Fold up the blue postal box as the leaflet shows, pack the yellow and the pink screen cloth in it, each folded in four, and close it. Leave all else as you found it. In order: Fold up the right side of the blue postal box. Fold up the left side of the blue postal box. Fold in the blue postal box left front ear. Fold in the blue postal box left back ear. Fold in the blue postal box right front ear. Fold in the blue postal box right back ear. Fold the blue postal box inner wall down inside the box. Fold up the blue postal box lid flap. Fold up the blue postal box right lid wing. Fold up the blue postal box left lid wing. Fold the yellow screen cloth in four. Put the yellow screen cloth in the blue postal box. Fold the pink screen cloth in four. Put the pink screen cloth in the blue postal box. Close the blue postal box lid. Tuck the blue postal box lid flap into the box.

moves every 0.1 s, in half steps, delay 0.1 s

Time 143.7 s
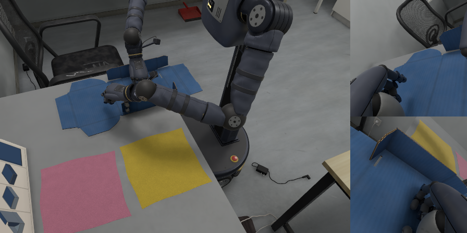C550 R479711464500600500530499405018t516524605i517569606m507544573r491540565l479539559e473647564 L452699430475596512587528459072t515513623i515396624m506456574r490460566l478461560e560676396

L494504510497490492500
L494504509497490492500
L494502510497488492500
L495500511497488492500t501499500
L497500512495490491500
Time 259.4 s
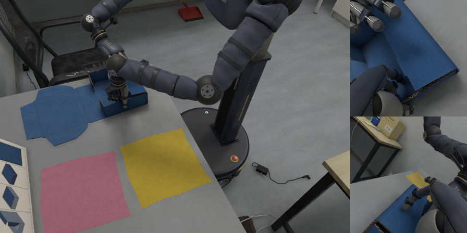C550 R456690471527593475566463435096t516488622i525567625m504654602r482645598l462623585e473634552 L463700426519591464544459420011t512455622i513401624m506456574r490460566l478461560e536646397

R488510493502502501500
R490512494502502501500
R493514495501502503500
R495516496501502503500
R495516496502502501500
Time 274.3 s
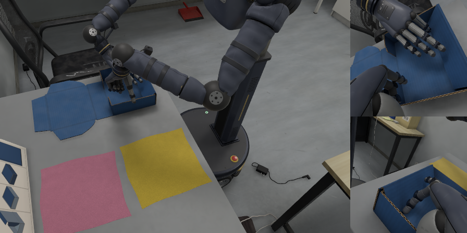C550 R461702475529595507572483432096t514489622i520564625m504653602r482645598l462623585e472633543 L466685426519595475560469426062t514505624i515401626m506456574r490460566l478461560e541647391

R500500500 L506496507503488503500
L512494513506476507500
L515494517507470509500
L517492518507466509500
L518492520509464510500
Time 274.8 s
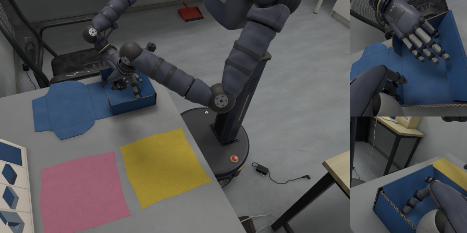C550 R461702475529595507572483432096t514489622i520564625m504653602r482645598l462623585e472633543 L469683429518597484576476440062t514505624i515401626m506456574r490460566l478461560e548651392

L518494520508464512500
L520496521506464511500
L520498521505464509500
L521500523503462508500
L520500525501462507500
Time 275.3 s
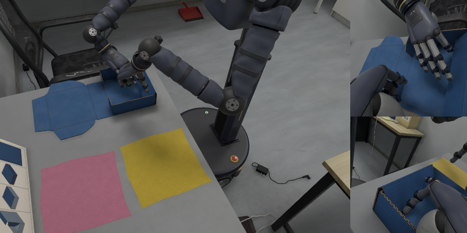C550 R461702475529595507572483432096t514489622i520564625m504653602r482645598l462623585e472633543 L474682436511599496595488470062t514505624i515401626m506456574r490460566l478461560e558658397

L520502525500462506500
L520502525500462506500
L520502525500462506500
L522502526500464506500
L522502526500464506500
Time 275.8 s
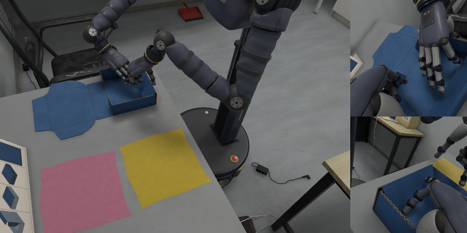C550 R461702475529595507572483432096t514489622i520564625m504653602r482645598l462623585e472633543 L480683443505600500599495509062t514505624i515401626m506456574r490460566l478461560e566664408

L522504526498462506500e517512537
L520504525498466506500e509506521
L517504522500472506500e509506521
L513504516500478504500e510508523
L509504510499486502500
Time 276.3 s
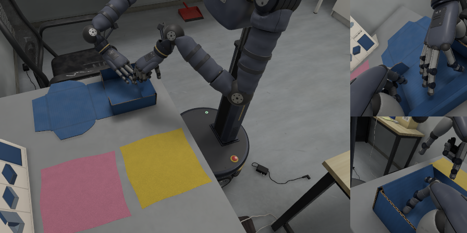C550 R461702475529595507572483432096t514489622i520564625m504653602r482645598l462623585e472633543 L484684449500600500593500536062t514505624i515401626m506456574r490460566l478461560e569666416

L505502504500494500500
L502500501500498500500
L500500500
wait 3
Lm500500501
Lt501502500i502498500m500499512r500501505l501500501
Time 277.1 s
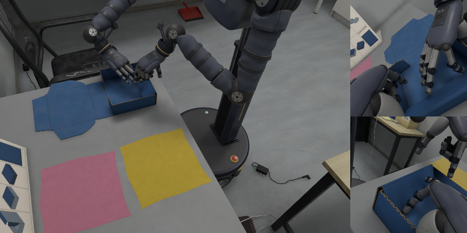C550 R461702475529595507572483432096t514489622i520564625m504653602r482645598l462623585e472633543 L484684449500600500593500538062t515505624i515401626m506457575r490460567l478461560e570666417

Lt501504499i504496499m498488532r499499524l502503513
Lt500505499i505494499m498459546r497473549l499491537
Lt500505499i504494499m498447536r498442547l493459545
Lm500458515r499443526l492436525
Lm500475501r500467506l493449504
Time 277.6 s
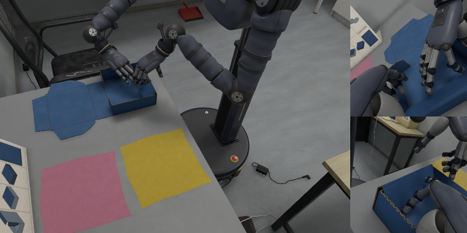C550 R461702475529595507572483432096t514489622i520564625m504653602r482645598l462623585e472633543 L484684449500600500593500538096t515512623i521395624m504406626r488410623l473422609e570666417

Lm500488499r500486498l499474493
Lr500491498
L500502500t500492502i500508501m500511500r500505499l501506503
L500504500t500488502i500512501m500512500r500511500l501507504
L502508501t500485501m500511500r500511500
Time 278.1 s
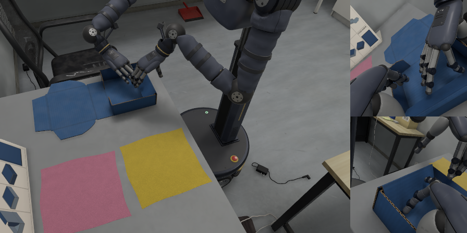C550 R461702475529595507572483432096t514489622i520564625m504653602r482645598l462623585e472633543 L484684449500600500593500538081t515502625i521407627m504405625r488405622l472403606e570666417

L502514501t500489500i500505498m500512500r500511500l501508503
L500518500t500491499i500507499m500512500r500511500l500510503
L500518500t500490500i500510500m500511500r500511500l500510502
L502518501t500496500i500510500m500505500r500505500l500506500
L502520501t500496500i500504500m500503500r500503500l500504500
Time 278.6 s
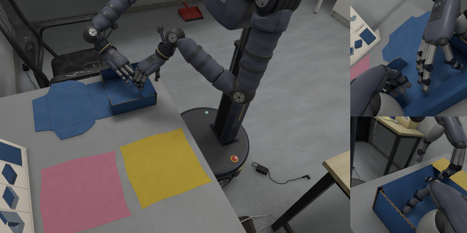C550 R461702475529595507572483432096t514489622i520564625m504653602r482645598l462623585e472633543 L485689449500600500593500538055t515489625i521418626m504420626r488419622l473416609e572667417

L500522500t500497500i500502500
L500520500t500501500
L502520501t500495500i500505500m500502500
L502520501t500499500i500501500m500500499
L500520500t500499500m500499500
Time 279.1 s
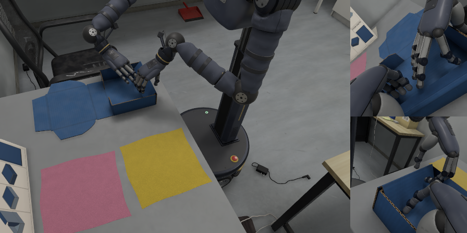C550 R461702475529595507572483432096t514489622i520564625m504653602r482645598l462623585e472633543 L485695450500600500593500538048t515485625i521423626m504422625r488420622l473418609e574667417

L500518500m500499500
L503514499
L502508501
L500504500
L500502500
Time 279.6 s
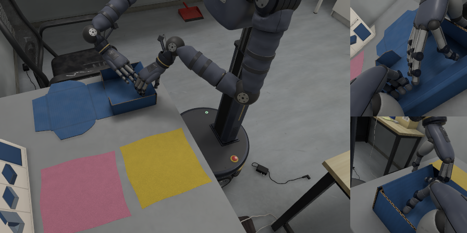C550 R461702475529595507572483432096t514489622i520564625m504653602r482645598l462623585e472633543 L485698450500600500593500538050t515486625i521421626m504421625r488420622l473418609e575667417

hold
hold
hold
Lt500496500i500504500r500504500l500503500
Lt500495500i500505500r500505500l500504500
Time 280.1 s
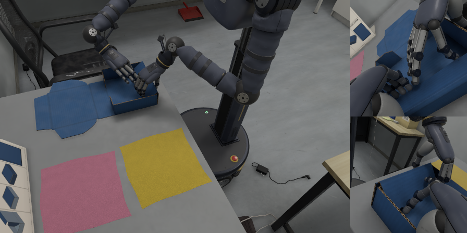C550 R461702475529595507572483432096t514489622i520564625m504653602r482645598l462623585e472633543 L485698450500600500593500538049t515485625i521422626m504420625r488421622l472419609e575667417

Lt500495500i500501500r500505500l500504500
Lt500493499i500504499m500502500r500504500l500505500
Lt500492499i500505499
L502502501t500490498i500507499m500503499r500503500l500503500
L504504502t501490498i500506499m500504499r500503499l500502500
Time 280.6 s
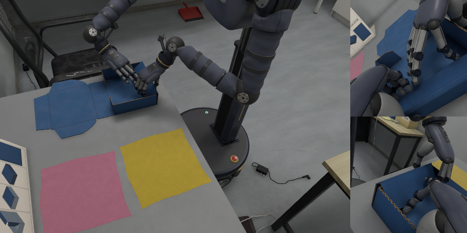C550 R461702475529595507572483432096t514489622i520564625m504653602r482645598l462623585e472633543 L485698450500600500593500538041t515480624i521425625m504423625r488427622l472425609e576667417

L504506502t501490498i500507499r500503499l500502500
L504506502t501490498i500507499m500503500r500503499l500502500
L506506502t501490498i500507499m500503500r500501500l500502500
L506506502t501490498i500508499m500503500r500501500l500502500
L504506502t501491499i500508499m500503500l500502500
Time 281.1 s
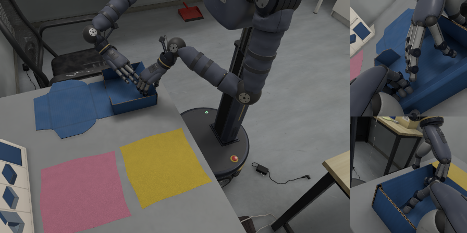C550 R461702475529595507572483432096t514489622i520564625m504653602r482645598l462623585e472633543 L487699450500600500593500538027t516472623i521430625m504428624r488430621l472429609e577667417

L504506502t501491499i500509499m500503500r500501500l500502500
L506506502t501489498i500510498m500504500r500501500l500503500
L506506502t501488497i500511497m500504499r500501500l500504500
Lt501488497i499511497m500504499r500502500l500504500
Lt501489496i499510497m500504499
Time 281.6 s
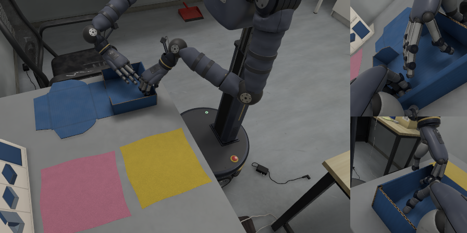C550 R462702475529595507572483432096t514489622i520564625m504653602r482645598l462623585e472633543 L488700451500600500593500538014t516464622i521437624m504434624r488432621l472433609e578667417

Lt501489497i499511497m500504500r500502500l501502500
Lt501489496i500512496r500502500l501502500
Lt501487496i500513496m500504499r500502500l500502500
Lt502486495i500514496m500505499r500502500l500502500
Lt502485494m500505498r500502500l500502500
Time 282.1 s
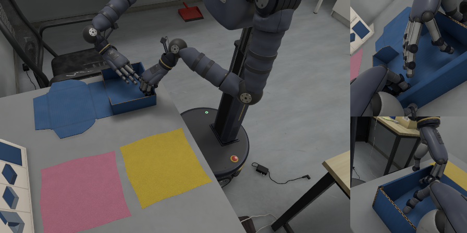C550 R461702475529595507572483432096t514489622i520564625m504653602r482645598l462623585e472633543 L488701451500600500593500538009t516462622i521439625m504437624r488435621l472437609e578667417

Lt502484494i499515495m501506498r500502500l500502500
Lt502482493i499516494r500503499l500502500
Lt502481493i499517494m500506498
Lt502480491i499518493m500507497l500502500
Lt502478491m500508497r500502500l501503499
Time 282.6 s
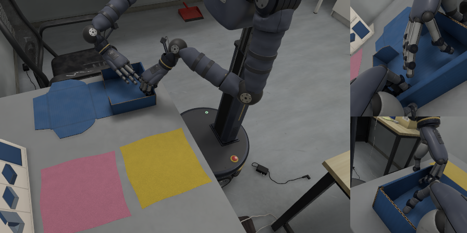C550 R461702475529595507572483432096t514489622i520564625m504653602r482645598l462623585e472633543 L488700451500600500593500538007t516461622i521440625m504438624r488437620l472439610e578667417

Lt503477490i499519492
hold
Lt503475488i499521491m500509496r500503499
R500498500
R502496501498502499500 Lt503474488i500522491m501510496r500503499l500501500
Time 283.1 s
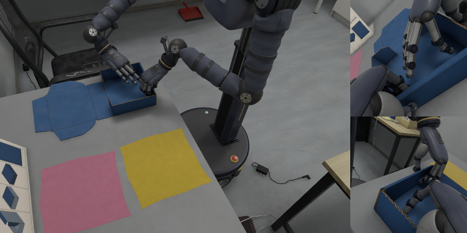C550 R461702475529595507572483432096t514489622i520564625m504653602r482645598l462623585e472633543 L488701451500600500593500538005t515460622i518440625m503440624r488439620l473441609e578667417

R501490503497504501500
R501486507495504502500 Lt504473487i501523490
R503480508493506501500
R503478508491508501500
R503476508491508501500
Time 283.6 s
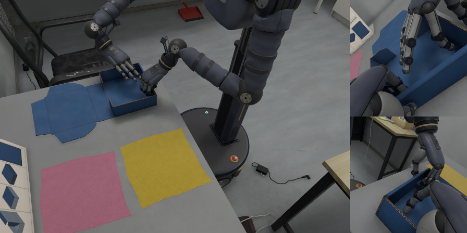C550 R462697477528596499568480429096t514489622i520564625m504653602r482645598l462623585e472633551 L488700451500600500593500538004t514459622i516441625m504440624r488440620l473441609e578667417

R505478509491508501500
R508480507490510503500
R508478507490510503500
R508478507492510503500 Lt504474488m500510495l500501500
R509482506492510503500
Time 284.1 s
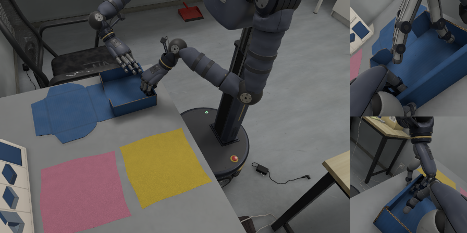C550 R464691478525596490562476426096t514489622i520564625m504653602r482645598l462623585e475632562 L488700451500600500593500538004t514459622i516441625m504441624r488440620l473441609e578667417

R510484506492510503500
R510488506493510501500
R512494507492510503500 Li504523489l500502500
R518498509494510504500
R523500512496510505500
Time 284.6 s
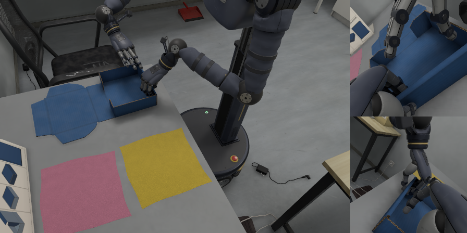C550 R468689480520596481555473421096t514489622i520564625m504653602r482645598l462623585e479632571 L488700451500600500593500538004t515460622i518441625m503441624r488440620l472442609e578667417

R525500512496512505500
R524500510496512505500e517490537
R519502508497510503500
R511504505497508503500
R504508502
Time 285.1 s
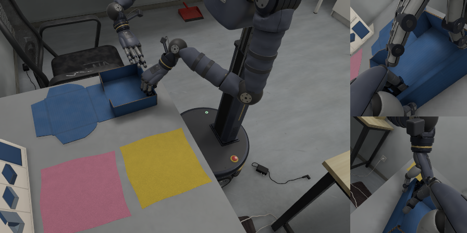C550 R472689482514596476549472417096t514489622i520564625m504653602r482645598l462623585e484630580 L488700451500600500593500538004t515460622i518441625m504441624r488440620l473442609e578667417

R500510500 Lt504475488m501510494l499501500
hold
hold
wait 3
R502500501
hold
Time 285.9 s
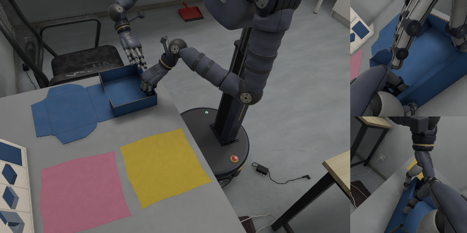C550 R472690482514596476549472417096t514489622i520564625m504653602r482645598l462623585e484631580 L488700451500600500593500538004t515460622i518441625m504441623r488441620l472443609e578667417

R502500501 Lt503476489r500501500l500499500
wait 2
Ll501501499
R500506500
R500512500
R501514498
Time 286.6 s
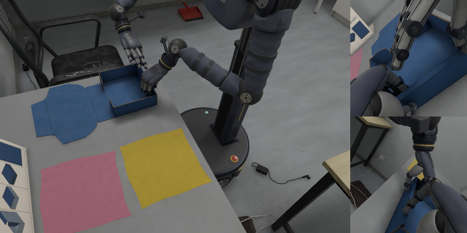C550 R473692482514596476549472417096t514489622i520564625m504653602r482645598l462623585e485631580 L488700451500600500593500538004t515460622i518441625m504441623r488441620l473442609e578667417

R500512500
R499514502
Lm501511494l499500500
R498514499
R498516499
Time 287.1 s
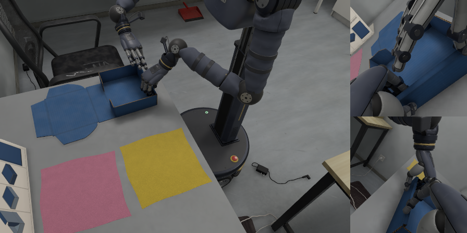C550 R473692482515596475549471418096t514489622i520563624m504653602r482645598l462623585e485632580 L488700451500600500593500538004t515460622i518441625m504441623r488441620l472442609e578667417

hold
R499514502 Ll501501500
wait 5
R497516501
hold
Lm500511493r500502500l499501500
hold
hold
R500510500r500501499l500499501 Lt502479491i502519492m501510495
R500504500 Lt501485494i502516494m501508496
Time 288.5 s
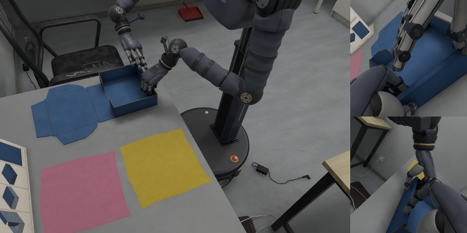C550 R473692482515596475549471418096t514489622i520564624m504653602r482646597l462623585e485632580 L488700451500600500593500538004t515460623i520441625m504441623r487441621l472443609e578667417

R498500499r500501498 Lt501488495i502512495m500507496r500501500l499500500
R498496499r500502498l501500501 Lt500489496i500510496m500506497
R496492498 Lt500491497m500504498r499500500l501499500
R496488498l500501500 Lt500492498m500503499
R496490498 Ll501500500
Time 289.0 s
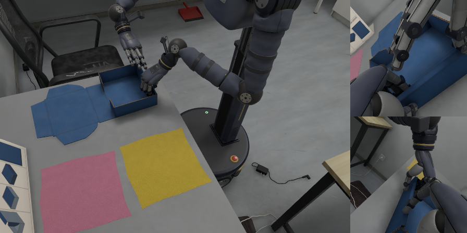C550 R472690482514596476549472417096t514489622i520564625m504653602r482647595l462623586e484631580 L488700451500600500593500538005t516462623i521441625m504441623r487441621l472442609e578667417

R495492496r500499501l499501499 Lt500492497i500509497m500502499r501501500
R493496495l499501498 Lt500493497i500508497
R491502496r500499501
Rr500498502
Rl500502498
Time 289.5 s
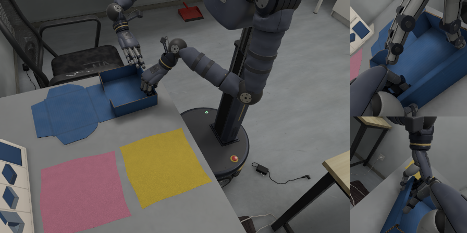C550 R470690481514596476549472417096t514488621i520564625m504653602r482646596l462623586e484631579 L488700451500600500593500538006t516462623i522441625m504441623r488442621l472442609e578667417

Rl500502498
Lt499492498
R500502500l499501498
R500506500
R500512500
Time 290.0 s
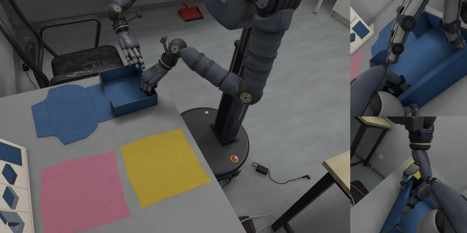C550 R470690481514596476549472417096t514489622i520564625m504653602r482645598l462623585e484631578 L488700451500600500593500538006t516462623i522441625m504441623r488442621l472442609e578667417

R501514498l500501498
R500516500
R500520500l500501498
hold
R499522502l499501498
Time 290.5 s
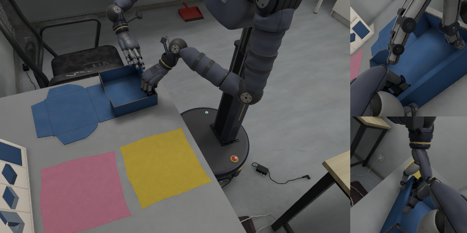C550 R470691481515596475549471418096t514489622i520563624m504653602r482645598l463622587e484632578 L488700451500600500593500538005t516461623i522441625m504441623r488442621l472442609e578667417

hold
Rl499501498
R502522501
Rl500502498
R502524501l500502498
hold
Rl499501498
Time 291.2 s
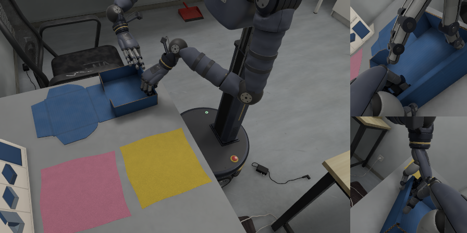C550 R470691481515596474548470418096t514489622i520563624m504653602r482645598l462622587e484632578 L488700451500600500593500538005t516461623i522441625m504441623r488442621l472442609e578667417

Ri500500501l499501498
hold
Rl499502498
R501522503l499502498
hold
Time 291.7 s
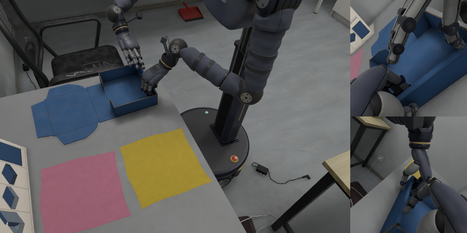C550 R470691481515595474548470418096t514489621i520563624m504653602r482644598l462623586e484632578 L488700451500600500593500538005t516461623i522441625m504441623r488442621l472442609e578667417

Ri500500501l500501498
Ri500499500 Lt500494498m501503499r500502499
Ri500499500
Ri500499500l499501498
R501516503i500500501
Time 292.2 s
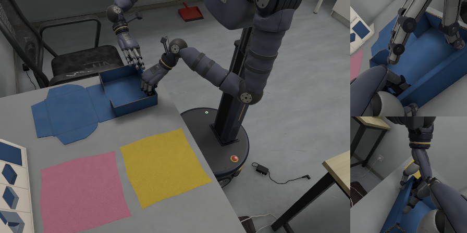C550 R470691481515596474548470418096t514488621i520563624m504653602r482645598l462622587e484632578 L488700451500600500593500538005t516462623i522441625m505442623r487442621l472442609e578667417

R501512503i500500501l499501498
R502510501
R502508501l500502498
Rl500502498
R499506502
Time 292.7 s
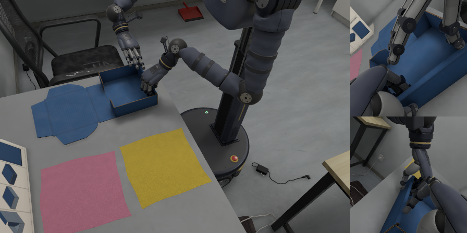C550 R470691481514596475549471417096t514489622i520563624m504653602r482645598l462622587e484632578 L488700451500600500593500538005t516462623i522442625m505442623r487443621l472442609e578667417

Rl499501498
Rl499501498
R502506501
Rl500502498
hold
hold
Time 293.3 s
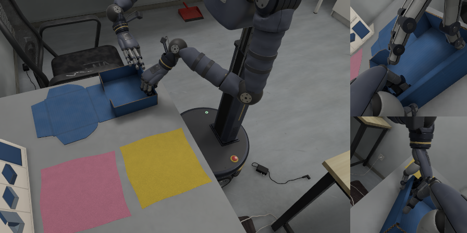C550 R470690481514596476549472417096t514489621i520564624m504653602r482645598l462622587e484632578 L488700451500600500593500538005t516462623i522442625m505442623r487443621l472442609e578667417

Rl499501498 Lt501483494i498512496m500504498r501502499l500501500
Rl499501498 Lt503472486i498519492m500508496r501504499
Lt503470485i498520491l500501500
Rl499501498 Lt503470485i499520491m500509496l500501500
Li500521491r500504498l500501500
